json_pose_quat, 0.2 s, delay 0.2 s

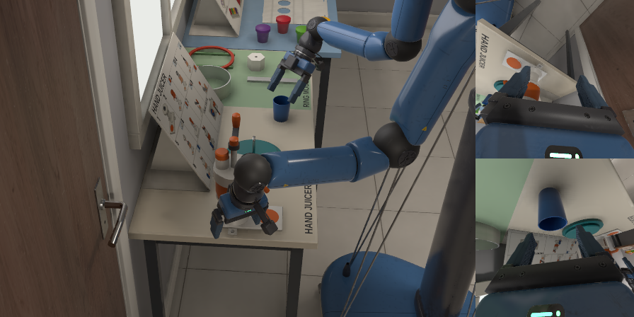R 394 -360 876, 48 43 -77, -67 74 0, 80. L 525 289 943, 15 -30 -94, 89 45 0, 92. Base. Camera 510 1350 1984, 1 -78 -63, -100 -2 1
{"right": {"position": [0.394, -0.360, 0.876], "rotation": [0.318, -0.338, 0.877, 0.123], "gripper": 0.080}, "left": {"position": [0.525, 0.289, 0.943], "rotation": [0.146, 0.515, 0.840, -0.091], "gripper": 0.092}, "base": [0.000, 0.000, 0.000]}

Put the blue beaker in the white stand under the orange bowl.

{"right": {"position": [0.393, -0.360, 0.842], "rotation": [0.318, -0.337, 0.877, 0.122]}}
